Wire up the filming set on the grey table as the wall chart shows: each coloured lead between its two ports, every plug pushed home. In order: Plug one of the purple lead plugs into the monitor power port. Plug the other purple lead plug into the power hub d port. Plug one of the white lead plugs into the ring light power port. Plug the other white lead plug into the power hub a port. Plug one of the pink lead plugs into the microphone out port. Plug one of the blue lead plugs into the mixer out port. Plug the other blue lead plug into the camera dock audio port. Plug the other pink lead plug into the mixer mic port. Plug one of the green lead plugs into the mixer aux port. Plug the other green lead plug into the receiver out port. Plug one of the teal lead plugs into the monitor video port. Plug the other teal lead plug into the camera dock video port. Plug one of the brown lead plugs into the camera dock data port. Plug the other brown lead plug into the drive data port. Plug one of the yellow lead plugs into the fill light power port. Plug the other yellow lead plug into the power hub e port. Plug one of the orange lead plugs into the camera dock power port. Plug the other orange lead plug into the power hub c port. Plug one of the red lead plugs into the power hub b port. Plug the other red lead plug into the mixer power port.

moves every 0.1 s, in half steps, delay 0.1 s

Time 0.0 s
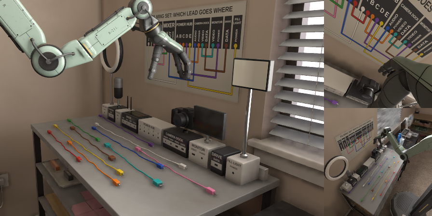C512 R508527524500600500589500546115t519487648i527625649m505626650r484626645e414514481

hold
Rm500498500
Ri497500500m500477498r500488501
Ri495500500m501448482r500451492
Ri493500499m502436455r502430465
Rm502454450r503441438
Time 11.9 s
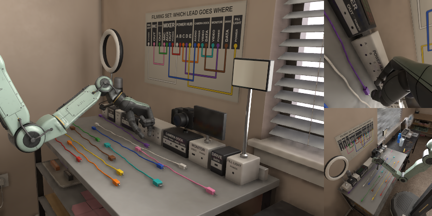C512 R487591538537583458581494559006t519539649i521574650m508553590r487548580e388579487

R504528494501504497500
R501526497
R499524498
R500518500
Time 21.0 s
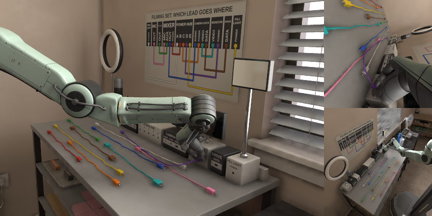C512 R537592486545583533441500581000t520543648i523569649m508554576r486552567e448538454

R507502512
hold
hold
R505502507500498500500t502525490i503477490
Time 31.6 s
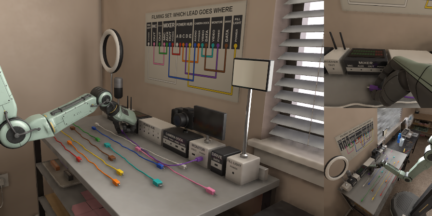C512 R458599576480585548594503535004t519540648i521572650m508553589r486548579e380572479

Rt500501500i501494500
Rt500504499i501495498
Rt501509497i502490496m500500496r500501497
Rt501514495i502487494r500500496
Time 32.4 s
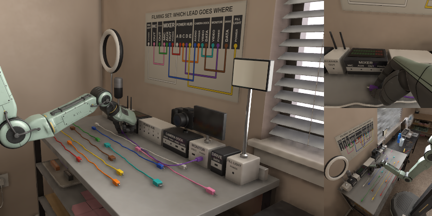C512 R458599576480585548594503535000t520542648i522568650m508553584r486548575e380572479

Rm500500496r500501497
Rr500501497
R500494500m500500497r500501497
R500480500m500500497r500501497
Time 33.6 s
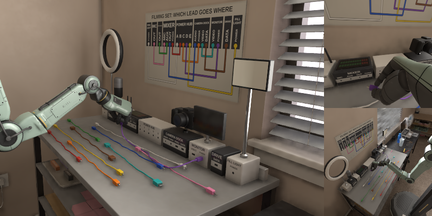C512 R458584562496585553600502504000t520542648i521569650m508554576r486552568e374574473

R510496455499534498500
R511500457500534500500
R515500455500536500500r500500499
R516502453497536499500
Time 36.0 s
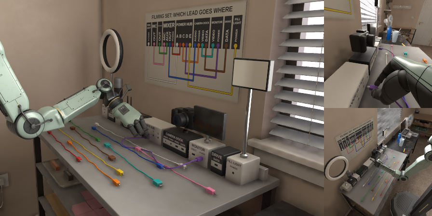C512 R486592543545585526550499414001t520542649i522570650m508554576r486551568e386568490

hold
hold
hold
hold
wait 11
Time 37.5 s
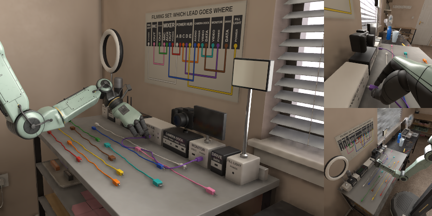C512 R486592543545585526550499414001t520542649i522570650m508554577r486551569e386568490

R503500501500496500500t500507498i501493498
R505500502500494500500t500508498i501492498r500501499
R505500502500494500500
R505500502502494499500
R506500504
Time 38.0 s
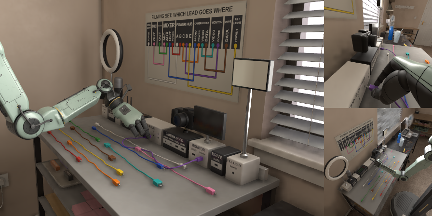C512 R487593543544585528554499416001t520542649i522569651m508554577r486552568e386569489

R509500505500498500500
R509498507
R509500507
Rt501508497i501491497m500500499
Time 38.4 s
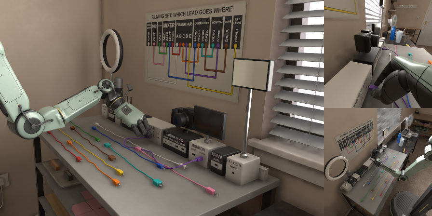C512 R488592544544585528555500416001t520542649i522570651m508554577r486552568e387568490

Rt502510497i501490496
Rt503511497i502488496r500500499
Rt503513496i502487495
Rt503515495i502485495
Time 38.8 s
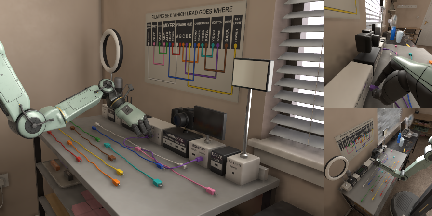C512 R489592545544585528555500416000t519542648i521569650m508554576r486552568e388568491

Rt504516495i503484494
hold
R503500503t504523491i504476490
R504500505501506497500t505527489i505473488
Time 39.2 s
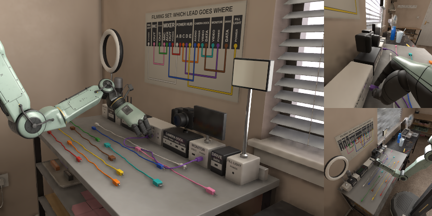C512 R489592545544585528555500416000t519543648i522569650m508554576r486552567e388568491

R506500509501510497500t505528489i505472488
R506502510501514497500
R506502510503516497500
R509502512503516497500
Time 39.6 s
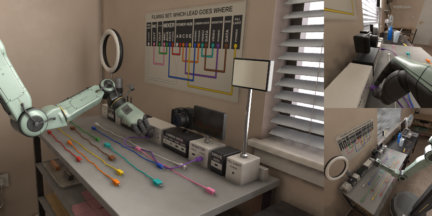C512 R489592545547584526549499413000t517545648i523569650m508554576r486552567e389567493

R510502513501514497500t508525490i504470487
R510502515501512497500
R510504513502508499500
R509504512t512524491i506470487
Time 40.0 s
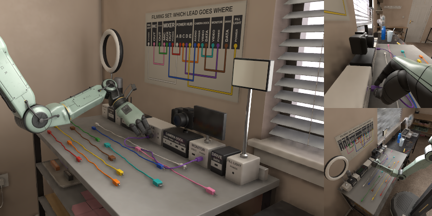C512 R490592546551583521538499408000t515546647i521570651m508554576r486552567e391565497

R508504510502500499500
hold
hold
hold
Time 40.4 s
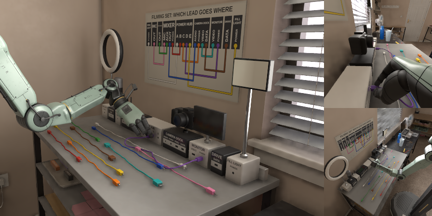C512 R490592547552583520537500407000t516546647i521570651m508554576r486552567e392564498

hold
R509504507
R512504508t512525490
R513504510
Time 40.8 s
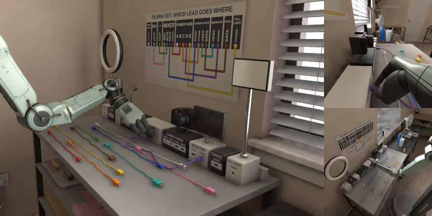C512 R490592547552583520537500407000t516546647i521570651m508554576r486552567e392564498

R513504512
Rt507524490
hold
hold
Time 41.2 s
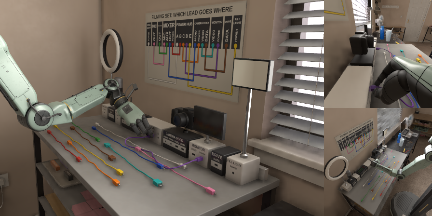C512 R490592547552583520537500407000t515546647i521570651m508554576r486552567e392564498

R510504504500492500500t507519493i505474489
R506504500498484501500t507516495i504477491
R503502497499480503500t507513496i504480493
R500502494499480503500t506512496i503482494
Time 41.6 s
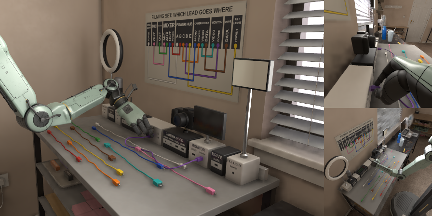C512 R491592547550584522542499409000t515545647i521570651m508554576r486552567e391565497

Rt504512496i502484494
R500502500500496500500t502512496i501486495
R500502500t501508498i501491497
Rt501504499i501495498
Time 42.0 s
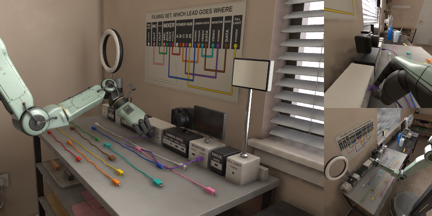C512 R490592546547584526550500413000t517543648i521569650m508554576r486552567e390567493

Rt501504499i501495499r500500501
R503502501t500502500i500498500r500500501
R503502503t500501500i500499500r500500499
R503500501t500500499i500500499r500500499
R500496500t501500499i500501499
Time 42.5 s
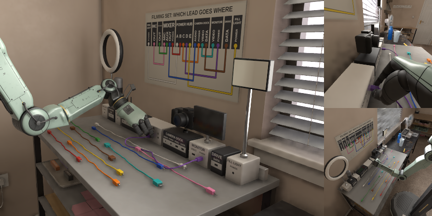C512 R491592546547584527550500413002t517542648i521571651m508554576r486552567e390566493

R497494499t501499500
R494490496t500498500i499503500
R491486493t500498500
R488484492i499503500m500500502r500499503
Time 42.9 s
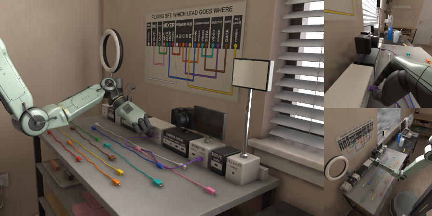C512 R489590545547584527550500413005t517540648i521573650m508554576r486552567e389567493

R487484490t502499501i500501500m500498505r500497507
R486484491500498500500m500499509r500497509
R476490505500492500500m500499505r500498508
R465494520500486500500m500500503r500500505
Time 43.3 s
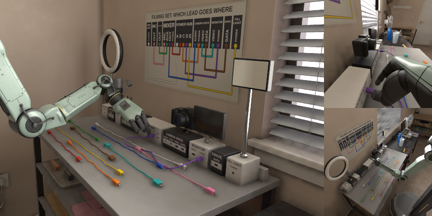C512 R485587545546584528552500415006t519539649i521575650m508553583r486548576e387568491

R456494530500478500500m500500503r500500503
R452496532500472500500
R452496532500468500500r500500501
R455496533501466502500m500500503
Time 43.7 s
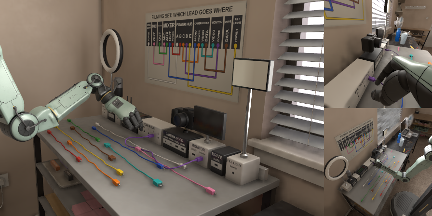C512 R476586551541584535566499425006t519539649i521574650m508552586r486548579e382570488

R459496531501466502500
R461496531501464502500m500500503
R462498528501464502500
R466498528502466499500
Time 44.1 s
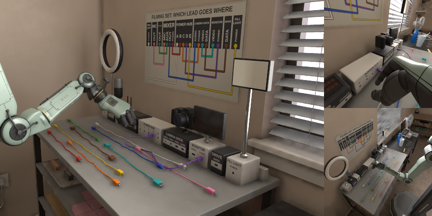C512 R465585559527585545586500448006t519539649i521574650m508552589r486548579e376573482

R466500528502466499500
R466498528501464502500
R468500528501464502500
R471498529501466502500
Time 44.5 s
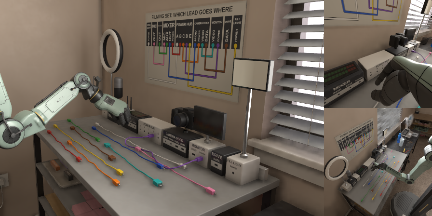C512 R458585566515585550595501470006t519539649i521574650m508552590r486548579e374573479

R471500529501466502500
R471500529500464500500
R469502530500464500500
R469502531501466502500
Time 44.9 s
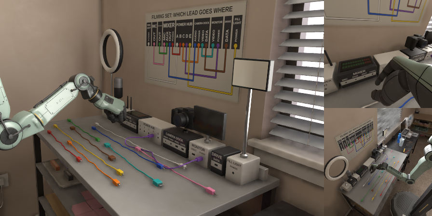C512 R450585573499585552600501500006t519539649i521574650m508552590r486548579e373574477

R470502533501466502500
R469502536501466502500
R467502537501466502500
R464502540501464502500
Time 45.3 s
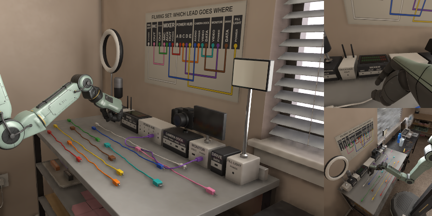C512 R443586580487585550597502523006t519539649i521574650m508552590r486548579e374574478

R463504543500464500500
R461506548500466500500
R458506551501470502500
R459506549501474502500
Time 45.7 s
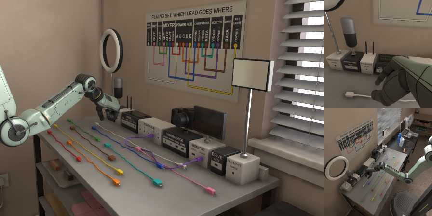C512 R434587590474585545588502548006t519539649i521574650m508552590r486548579e377572482

R464506540500484500500
R471504531500492500500
R483502517
hold
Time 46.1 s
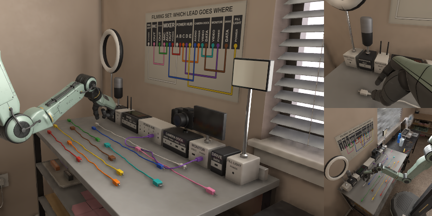C512 R426588599469585541582502557006t519539649i521574650m508552590r486548579e378571487

R500500500
hold
R498502501
R491510510
R483520522
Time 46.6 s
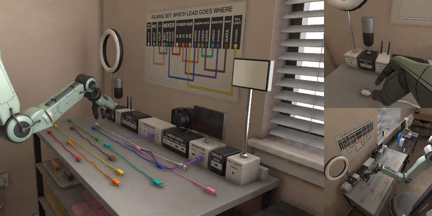C512 R425589599468585542582502557006t519539649i521574650m508552590r486548579e377571487

R480526525499500503500
R479526523
R485526517
R492526507
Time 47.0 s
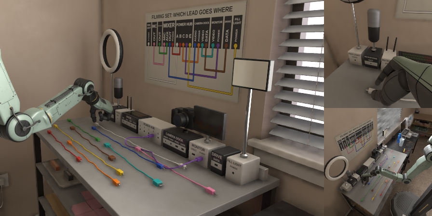C512 R421595605467585541582504557006t519539649i521574650m508552590r486548579e377571488

R498522501
R500518500
hold
hold
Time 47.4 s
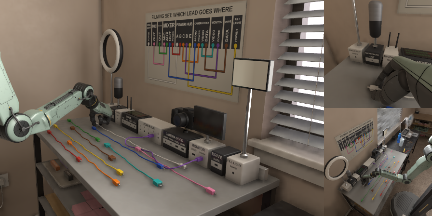C512 R421599605467585541582504557006t519539649i521574650m508552590r486548579e376571488

hold
R500502500t501500500
R500504500
Rt501499500
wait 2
Rt499504500i500497500
Rt499505500i500495500
Rt499505500
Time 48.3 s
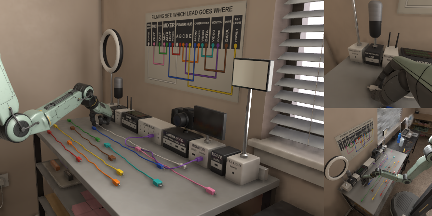C512 R421599605468585542582503557004t520540649i521573650m508552590r486548579e376571488

Rt500506500i501495500
Rt500504499i501496499
R500504500t500509497i501491497m500500497r500500498
Rt501514495i502487495m500499496r500500496
Rt501515495i502487495
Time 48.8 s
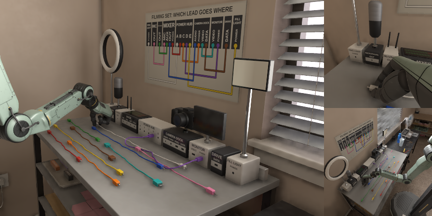C512 R421599605467585541582504557000t520542649i522570650m508552589r486548579e376571488

Rt500516495i502486495m500500496r500500497
Rm500500496r500500497
Rm500500496r500501497
Rm500500496r500501497
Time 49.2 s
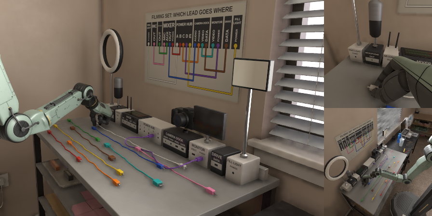C512 R421599605467585541582504557000t520543649i522569650m508552584r486549574e376571488

Rm500500496r500501497
R500496500
R500482500m500500497r500501497
R500466504500504500500t501513496i502488496m500501497
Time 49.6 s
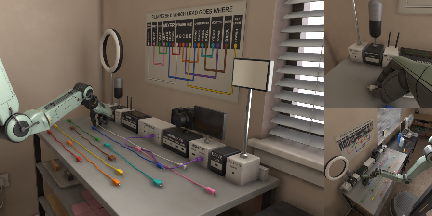C512 R421598605467585541582504557000t519543649i521569650m508552579r486550570e376571488

R496460510499512503500t501508498i501492498r500501498
R489462515497520503500t501507498i501494498m500501499r500501499
R488464518496528506500i501492498r500501500
R488470518494532507500t502509497i502491497
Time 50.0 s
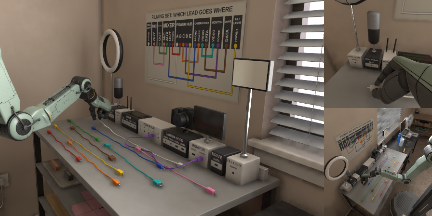C512 R420591607470585543587505549000t519543649i521570650m508553576r486551568e376570491

R488476520495534509500t502511497i502489497
R488482520495534509500t502512496i502488496m500501500r500500499
R487486520497534508500t502513496i502487496
R485490521497534508500t502515496i502485495
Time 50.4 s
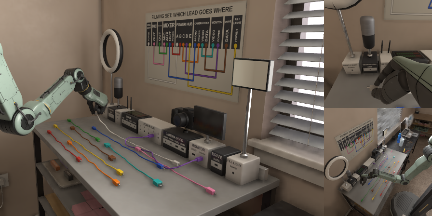C512 R418585612477585548597514522000t520543649i522570650m508554576r486552568e375567500

R485494523497534508500
R485498523497534510500
R485500523497532510500t502514495
R485500523499532509500
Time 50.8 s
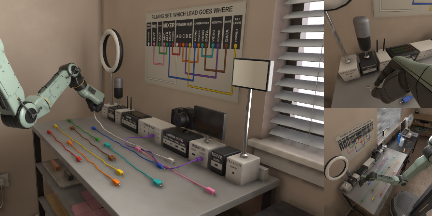C512 R415584617485584552598521495000t520543649i521570650m508554576r486551567e373563509

R485500523499534509500
R487502520499534509500
R485502523501534508500
R485504523502534510500
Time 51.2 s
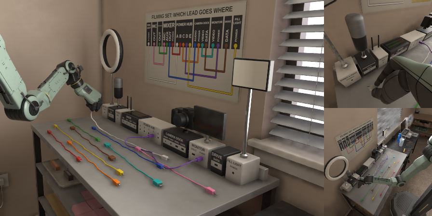C512 R412584622493583555591527470000t520543649i521570650m508554576r486551567e371558518

R485502523502534510500
R485504523503534507500
R484504524503534507500
R487506522504534509500
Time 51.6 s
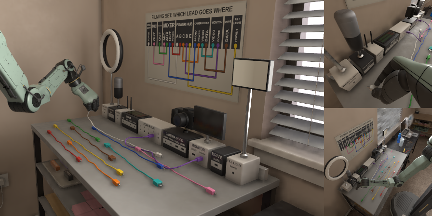C512 R409585627501582557580533451000t520543649i521570650m508554576r486551567e370554525

R490506523506532509500
R494510522505532507500
R498512522505534507500t502512497i502487496
R505514524507532508500t502513496i502486495
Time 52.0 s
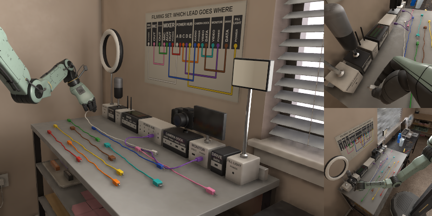C512 R408587632512580559563540433000t520543649i521570650m508554576r486551567e369546533

R512516525507530506500t502514496i502485495
R518520523504522505500
R521522522501510504500
R519516514
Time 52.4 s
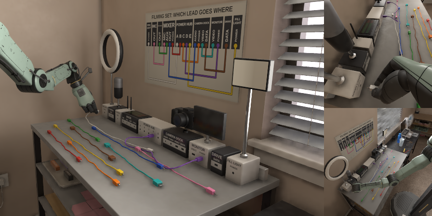C512 R410590638522578559545545423000t520543649i521569650m508554576r486551567e370537542

R509506505500500500500
Rt502512496i502488496m500500499
Rt501508498i501492498
Rt502506498i501493498m500499500r500500501
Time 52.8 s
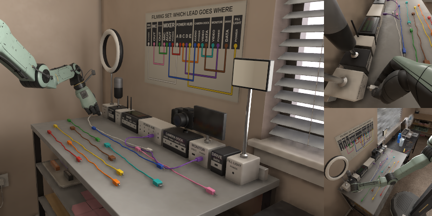C512 R413593640522578558544546422000t520543649i521569650m508554576r486551567e372533544

R503500501503500501500t502507498i501492497
R503500501503502503500t502508498m500500501
R503500501503502503500
R503498501503502503500
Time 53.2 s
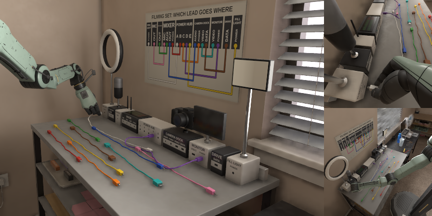C512 R413593640522578559543547423000t520542649i521569650m508554576r486551568e372534544

R504500500504502505500
R504500500506500504500
R503500501505500502500
R503500501505502502500
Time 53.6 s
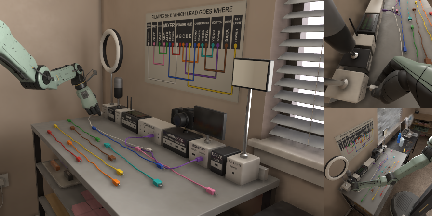C512 R414593640520576562541551424000t520542649i521570650m509554576r486551568e373536542

R505500502503502503500
R506500504503500503500
R507498506
R509500505
